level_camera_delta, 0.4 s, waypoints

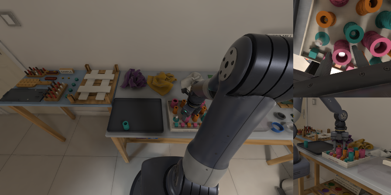R 235 609 366, 0 100 0, 75 0 66, 48. Base. Head 0 50. Camera 1472, 0 77 64, 100 0 0

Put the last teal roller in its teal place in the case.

R499483499500500500501 B500500500
